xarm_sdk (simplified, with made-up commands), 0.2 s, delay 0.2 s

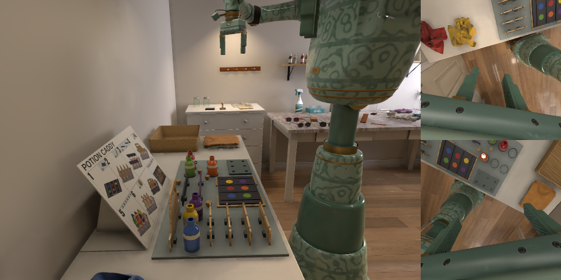R 414 -214 552, 0 0 -100, 57 -82 0, 110. L 413 447 551, 0 0 -100, -57 -82 0, 42. Base. Camera 633 876 496, -10 -95 -30, -99 11 -3
right.set_servo_cartesian([414.4, -214.1, 552.2, 179.9, -0.2, 34.8])
right.set_gripper_position(850)
left.set_servo_cartesian([412.7, 447.1, 550.9, 179.8, -0.1, -34.8])
left.set_gripper_position(325)
base.move(0.0, 0.0, 0.0)

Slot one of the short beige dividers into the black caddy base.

right.set_servo_cartesian([413.5, -213.6, 552.6, 179.9, -0.3, 34.8])
left.set_servo_cartesian([411.9, 447.4, 551.1, 179.8, -0.1, -34.8])
base.move(42.0, -24.7, -3.1)
